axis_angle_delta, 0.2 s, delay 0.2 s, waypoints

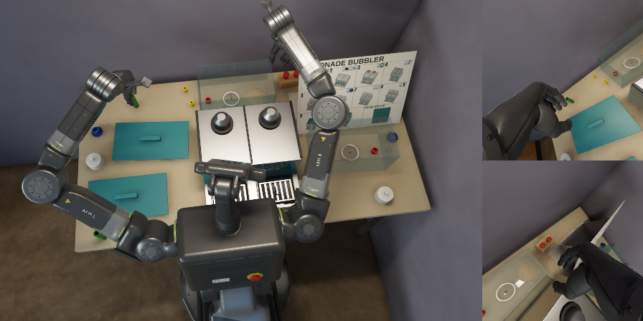R 653 -233 275, -8 34 -94, 24 -91 -35, 32, tips 15 23 125, 24 70 125, 6 71 125, -10 40 66, -21 39 60. L 547 259 311, -9 1 -100, -100 4 9, 28, tips 15 -25 125, 21 -68 125, 4 -68 125, -12 -68 122, -28 -71 109. Base. Camera -112 -1 1343, 36 -5 -93, -13 -99 1

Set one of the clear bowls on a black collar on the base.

right position: 1.5 0.2 -0.5; rotation: 0.11 0.05 -0.99 9.1; gripper: 3.2; thumb: 0.0 0.0 0.0; index: 0.0 0.1 0.0; middle: 0.0 0.0 0.0; ring: 0.0 0.0 0.0; little: 0.0 0.0 0.0
left position: 0.0 -0.1 0.1; gripper: 2.8; thumb: 0.0 0.0 0.0; index: 0.0 0.0 0.0; middle: 0.0 0.0 0.0; ring: 0.0 0.0 0.0; little: 0.0 0.1 0.0
base: -0.1 0.0 0.0
